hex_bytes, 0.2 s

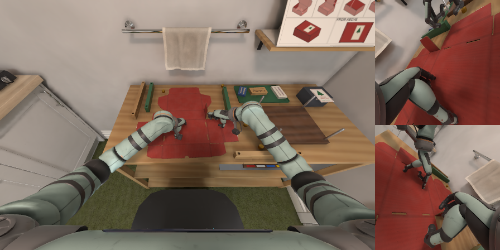R 140 517 382, -13 99 11, -76 -17 63, 26, tips 13 12 90, 13 66 91, 5 37 62. L -36 573 370, -1 100 -1, -51 -1 -86, 61, tips 13 10 102, 13 -90 103, 5 -37 63. Base. Head 0 50. Camera 583, 0 82 58, 100 0 0

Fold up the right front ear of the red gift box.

8DE5D487182180A7BEACF8008008008008008008008008008008008008008008006DD800800800800800800800800800800800800800800
